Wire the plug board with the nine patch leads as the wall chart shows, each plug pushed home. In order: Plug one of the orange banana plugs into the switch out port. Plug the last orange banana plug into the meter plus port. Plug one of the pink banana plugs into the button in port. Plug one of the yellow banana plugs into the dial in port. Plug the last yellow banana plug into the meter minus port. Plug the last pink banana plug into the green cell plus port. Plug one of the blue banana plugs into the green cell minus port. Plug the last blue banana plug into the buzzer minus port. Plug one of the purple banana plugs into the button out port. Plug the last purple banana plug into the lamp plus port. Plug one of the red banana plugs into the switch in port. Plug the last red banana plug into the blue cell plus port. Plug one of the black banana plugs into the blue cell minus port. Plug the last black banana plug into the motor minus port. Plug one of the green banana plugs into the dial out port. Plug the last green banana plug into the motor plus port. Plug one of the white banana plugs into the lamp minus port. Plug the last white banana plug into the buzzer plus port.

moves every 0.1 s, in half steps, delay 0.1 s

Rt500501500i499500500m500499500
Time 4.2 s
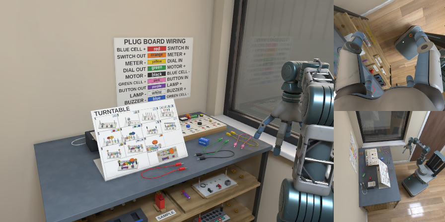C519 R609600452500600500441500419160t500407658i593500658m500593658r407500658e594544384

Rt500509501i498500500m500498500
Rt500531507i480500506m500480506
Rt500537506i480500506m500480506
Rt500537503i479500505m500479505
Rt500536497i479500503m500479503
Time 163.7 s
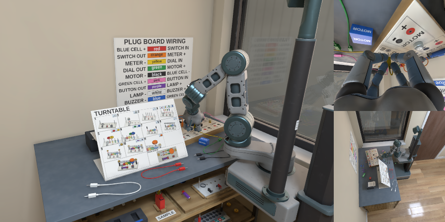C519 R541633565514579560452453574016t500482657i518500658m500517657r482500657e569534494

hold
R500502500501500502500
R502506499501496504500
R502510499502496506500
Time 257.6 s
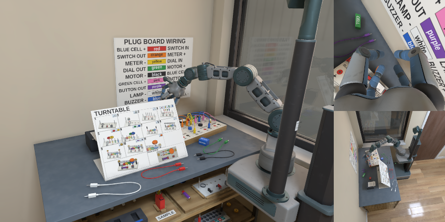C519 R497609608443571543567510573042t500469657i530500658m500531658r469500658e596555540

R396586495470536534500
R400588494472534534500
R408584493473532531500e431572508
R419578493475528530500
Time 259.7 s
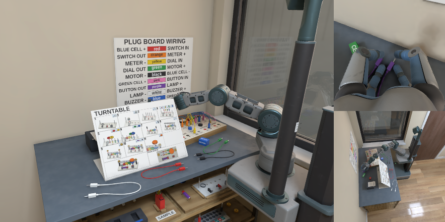C519 R467647606435563544576555534040t500470657i530500658m500529657r471500657e569581545

R501504497t500507497i489500495m500490496r510500496
Rt500515493i478500489m500479490r522500490
Rt500500501i501500500m500501501r499500501
Rt500495503m500506503r494500503
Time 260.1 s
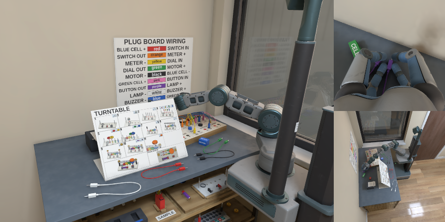C519 R467648605435563543576555534020t500480655i517500654m500519654r481500655e569582545

Rm500507504r492500504
Ri506500503r495500502
Rr497500501
Rt500506500i494500501m500492501r508500501
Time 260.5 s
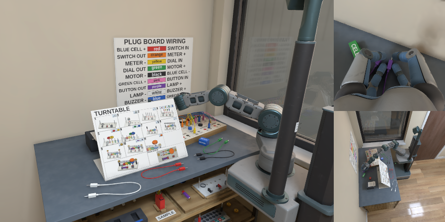C519 R467647605435563544576555534029t500476657i524500657m500524658r476500658e569581545

Rm500482491r513500496
Rm500483491r512500496
Rm500488492r509500496
Rm499492496
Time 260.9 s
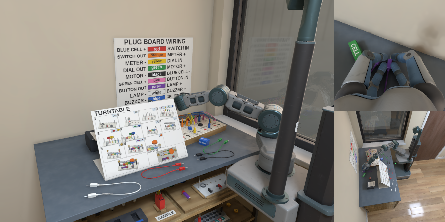C519 R467648605435563543576555534017t500481658i519500658m500517656r480500658e569582545

Rm499493496
Rm499493497
Rm499493497r510500496
Rm499493497
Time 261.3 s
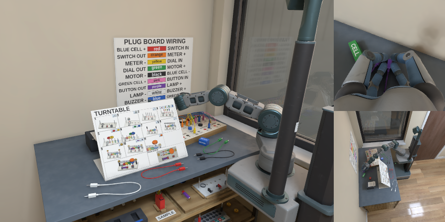C519 R467648605435563543576555534016t500482657i518500658m500517655r480500658e569582545

hold
hold
Rm500485494r515500494
Rm500484492r518500491
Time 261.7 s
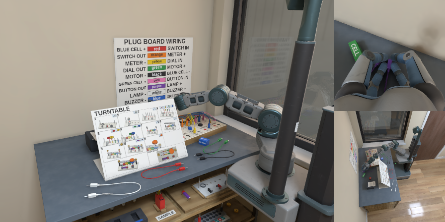C519 R467648605435563543576555534017t500482657i518500658m500518656r480500658e569582545

hold
hold
Rm500486492
hold
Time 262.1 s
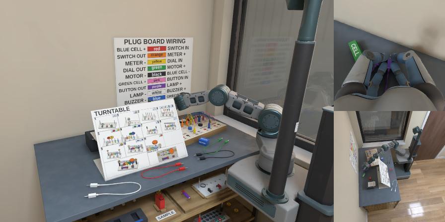C519 R467648605435563543576555534016t500482657i518500658m500516656r481500658e569582545

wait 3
Rm500493496r509500496
R500498500m500500501r499500500
Rt500498500i502500500m500502500r498500500
R502498499t500495500i505500500m500504500r496500500
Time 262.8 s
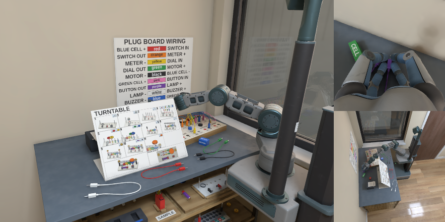C519 R467648605435563543576555534017t500482657i518500658m500518657r479500658e569581545

R503498497503502501500t500493500i508500500m500506499r495500499
R505498496503502503500m500508500
R502502495503502503500m500505501r498500499
R504502499m500502501
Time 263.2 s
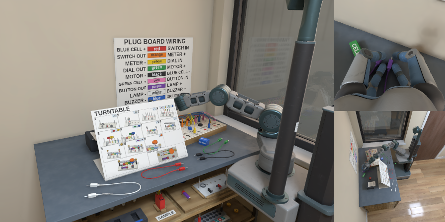C519 R468647605435561545576556534031t500475657i525500658m500525656r474500658e569581544

R501504497501500502500
hold
R500502500
Rr499500501
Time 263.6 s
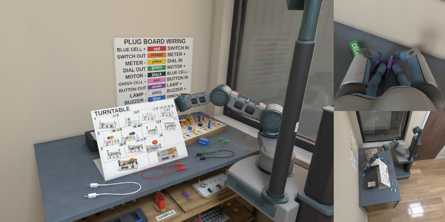C519 R468647604434560546575556534031t500475658i526500658m500525657r475500657e570581544

Rm500501501
R501502497
R502502495
Rr498500501
Rm500502501
hold
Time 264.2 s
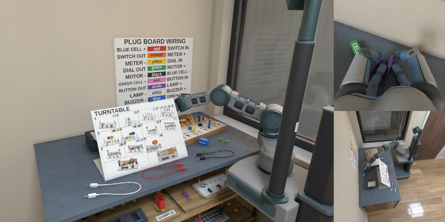C519 R468647604434560546575556534031t500475658i526500658m500525657r475500657e570581544

hold
Rt500508500i492500500m500490499r510500499
Rm500487497r512500497
Rt500506500m500489497
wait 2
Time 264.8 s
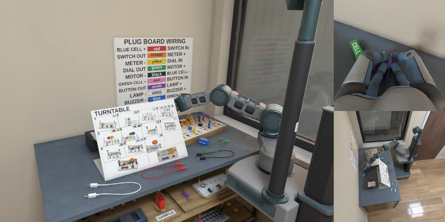C519 R468648604435561545575556534018t500482658i519500658m500519657r481500657e570581544

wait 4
Rm500484493r515500493
Rm500483491r517500492
Rr516500492
hold
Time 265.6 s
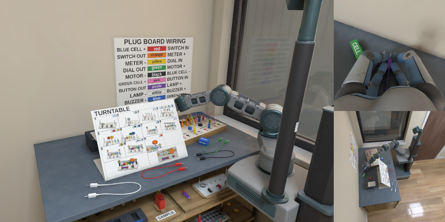C519 R468648604435561545575556534017t500482658i518500658m500518657r482500657e570581544

Rm500485492
hold
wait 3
R501476502
R500448506503500501500
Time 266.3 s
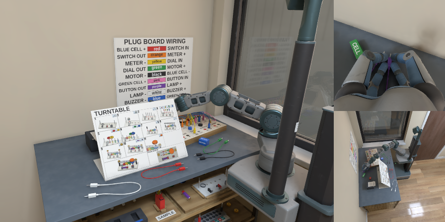C519 R468648604435561545576556534017t500482658i518500658m500517657r482500657e570581544

R506414517508494499500
R511396526516486496500e530462506
R518382532522480496500e539464509
R520378531526476495500
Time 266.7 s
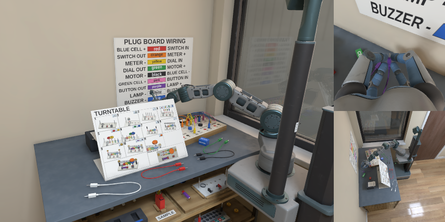C519 R470629608432558545574552543016t500482658i518500658m500517657r482500657e574574544

R515376529528476494500
R507376519528476494500
R499374509530478495500
R498370505530478495500
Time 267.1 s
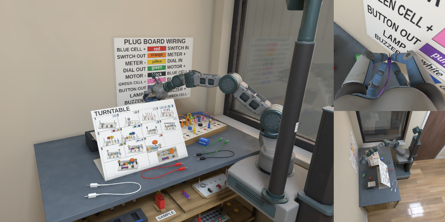C519 R472603613427552544566538565016t500482658i518500658m500517657r482500657e581566546

R497372503530478494500
R497372503530480495500e496482508
R494374500530480495500
R497372499530480495500
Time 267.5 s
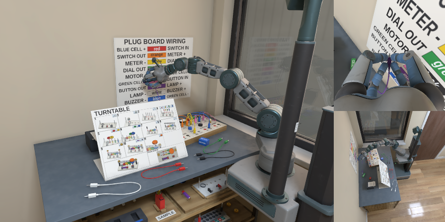C519 R471575613422544543556519581016t500482658i518500658m500517657r482500657e582560546

R506372494532482495500
R522372490533482497500
R537374485536484493500
R546380486538486488500e506478498
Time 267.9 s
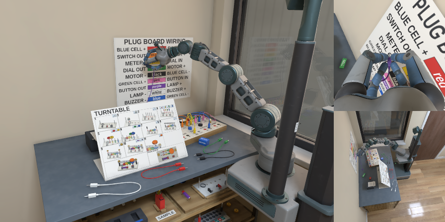C519 R474548612417537542545497589016t500482658i518500658m500517657r482500657e581555547

R548396481543490483500e507480489
R555414476545494477500
R572428470544498474500
R590438466541500472500
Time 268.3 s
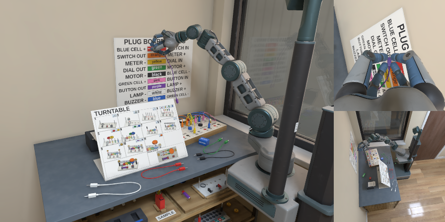C519 R485527607419534548536463586016t500482658i518500658m500517657r482500657e583550545

R603454461537500472500
R610470458532500470500
R613486455527502469500
R613496453523502470500
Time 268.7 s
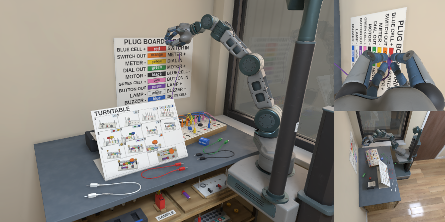C519 R507518599426536557525436573016t500482658i518500658m500517657r482500657e599541532

R617500452521502469500
R618500451521502469500
R615502448521502469500
R610502452519504470500e528502477
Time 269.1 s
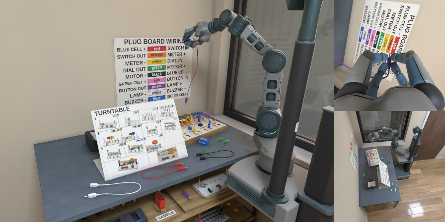C519 R532518589435540564511421560016t500482658i518500658m500517657r482500657e618535519

R583504466513504476500
R551508477507502483500
R535506485505502485500
R534504488506502487500
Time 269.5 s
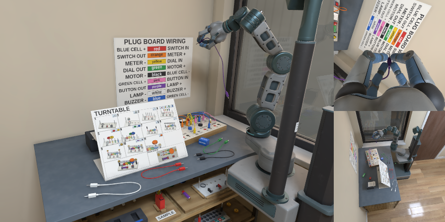C519 R549518582441543569499415552016t500482658i518500658m500517657r482500657e624535516

R533504486504502488500e467508474
R537502485505502490500e467510455
R544502476507502485500e471512438
R563506469512502481500e480514426
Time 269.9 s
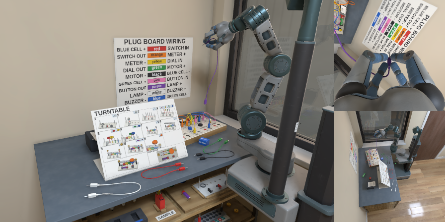C519 R557518578445544571493413548016t500482658i518500658m500517657r482500657e619537511

R574510465513502478500e492518418
R579526461512502474500e511528413
R585542459511502471500e530536411
R585560459507500472500e544550416
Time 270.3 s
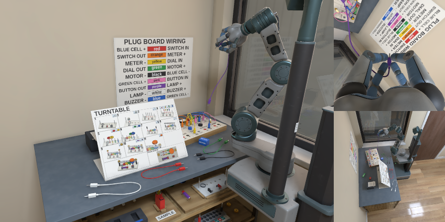C519 R573522571453546576478411540016t500482658i518500658m500517657r482500657e619542495

R579572461504500475500e546556428
R567576467501500478500e540558441
R554572472500500481500e532552452
R542558476499500485500e519540465
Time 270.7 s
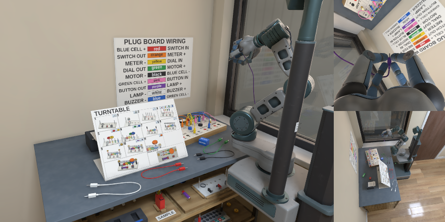C519 R589537563461550577463415537016t500482658i518500658m500517657r482500657e629554479

R532540482498500490500e510528475
R526520484
R523506487
R514500493
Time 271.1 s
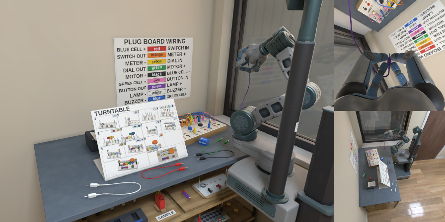C519 R596545559464552577458417537016t500482658i518500658m500517657r482500657e632561473

hold
R500500500
hold
hold
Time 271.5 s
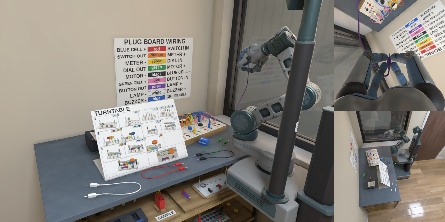C519 R597545558464553577458417537016t500482658i518500658m500517657r482500657e632561473

hold
hold
hold
hold
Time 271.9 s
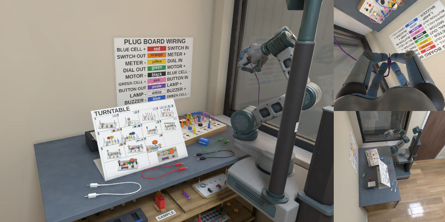C519 R597545558464553577458417537016t500482658i518500658m500517657r482500657e632561473

hold
hold
hold
hold
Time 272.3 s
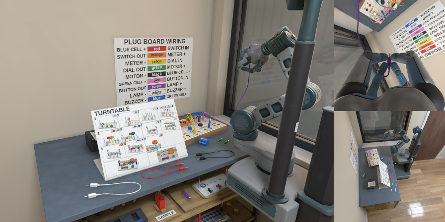C519 R597545558464553577458417537016t500482658i518500658m500517657r482500657e632561473

hold
hold
hold
hold
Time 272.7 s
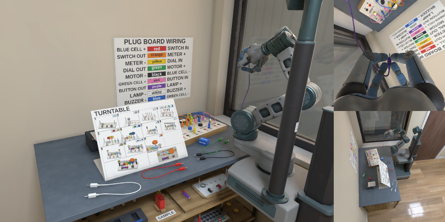C519 R597545558464553577458417537016t500482658i518500658m500517657r482500657e632561473

hold
hold
hold
hold
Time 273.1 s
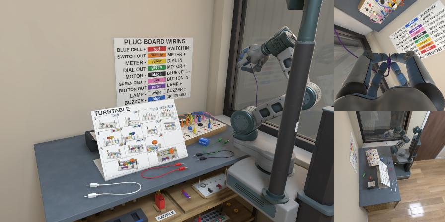C519 R597545558464553577458417537016t500482658i518500658m500517657r482500657e632561473

hold
hold
hold
hold
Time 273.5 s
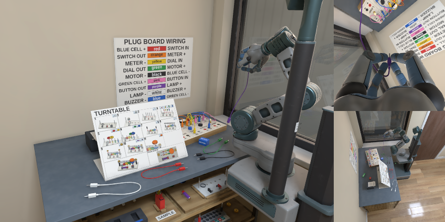C519 R597545558464553577458417537016t500482658i518500658m500517657r482500657e632561473

hold
hold
hold
hold
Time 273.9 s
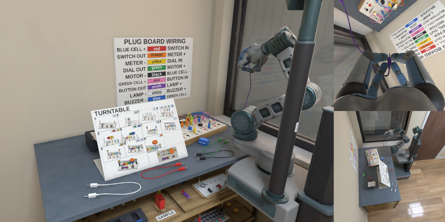C519 R597545558464553577458417537016t500482658i518500658m500517657r482500657e632561473

hold
hold
hold
hold
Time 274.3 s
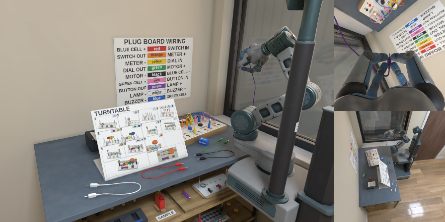C519 R597545558464553577458417537016t500482658i518500658m500517657r482500657e632561473

hold
hold
hold
hold
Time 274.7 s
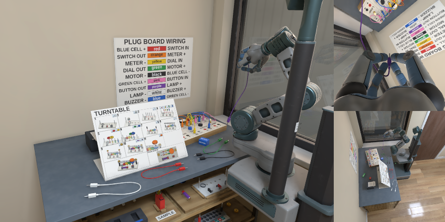C519 R597545558464553577458417537016t500482658i518500658m500517657r482500657e632561473

hold
hold
hold
hold
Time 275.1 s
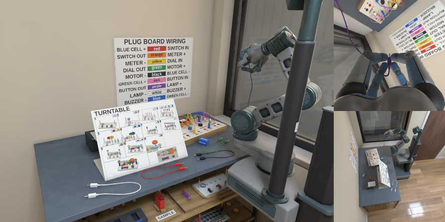C519 R597545558464553577458417537016t500482658i518500658m500517657r482500657e632561473

hold
hold
hold
hold
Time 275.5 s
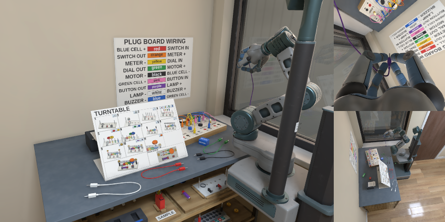C519 R597545558464553577458417537016t500482658i518500658m500517657r482500657e632561473

hold
hold
hold
hold
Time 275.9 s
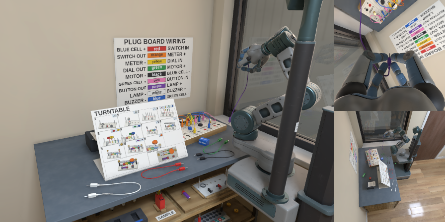C519 R597545558464553577458417537016t500482658i518500658m500517657r482500657e632561473

hold
hold
hold
hold
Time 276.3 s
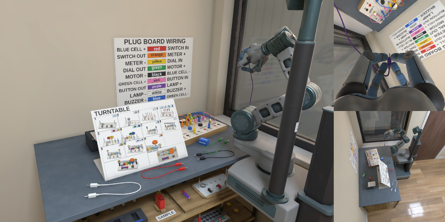C519 R597545558464553577458417537016t500482658i518500658m500517657r482500657e632561473

hold
hold
hold
hold
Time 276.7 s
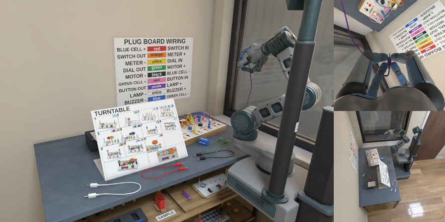C519 R597545558464553577458417537016t500482658i518500658m500517657r482500657e632561473

hold
hold
hold
hold
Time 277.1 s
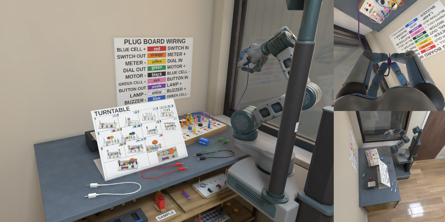C519 R597545558464553577458417537016t500482658i518500658m500517657r482500657e632561473

hold
hold
hold
hold
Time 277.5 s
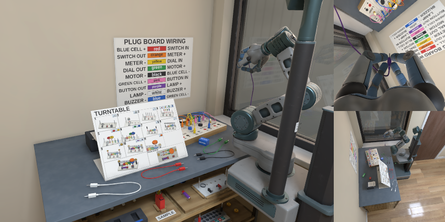C519 R597545558464553577458417537016t500482658i518500658m500517657r482500657e632561473

hold
hold
hold
hold
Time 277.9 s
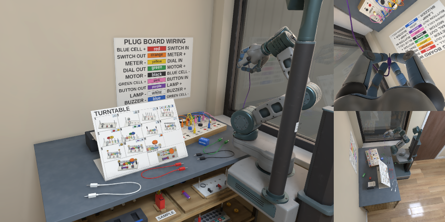C519 R597545558464553577458417537016t500482658i518500658m500517657r482500657e632561473

hold
hold
hold
hold
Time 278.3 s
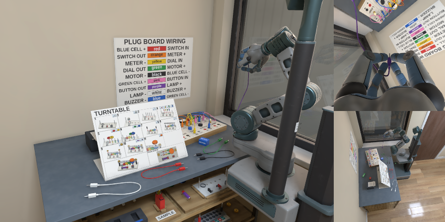C519 R597545558464553577458417537016t500482658i518500658m500517657r482500657e632561473

hold
hold
hold
hold
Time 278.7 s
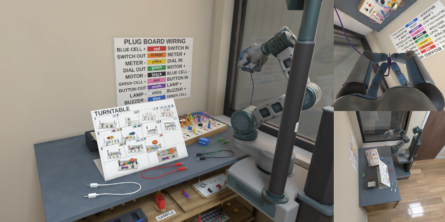C519 R597545558464553577458417537016t500482658i518500658m500517657r482500657e632561473

hold
hold
hold
hold
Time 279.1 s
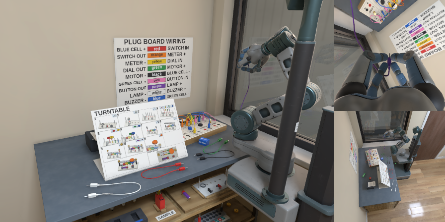C519 R597545558464553577458417537016t500482658i518500658m500517657r482500657e632561473

hold
hold
hold
hold
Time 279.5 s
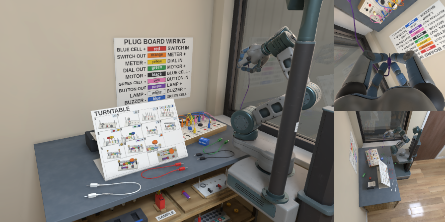C519 R597545558464553577458417537016t500482658i518500658m500517657r482500657e632561473

hold
hold
hold
hold
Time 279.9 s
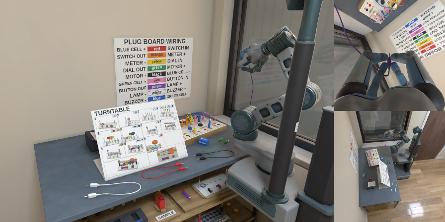C519 R597545558464553577458417537016t500482658i518500658m500517657r482500657e632561473

hold
hold
hold
hold
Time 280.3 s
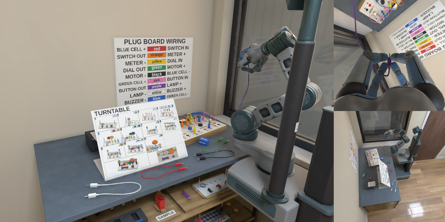C519 R597545558464553577458417537016t500482658i518500658m500517657r482500657e632561473

hold
hold
hold
hold
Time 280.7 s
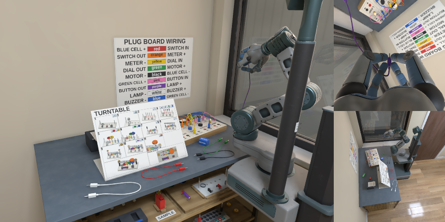C519 R597545558464553577458417537016t500482658i518500658m500517657r482500657e632561473

hold
hold
hold
hold
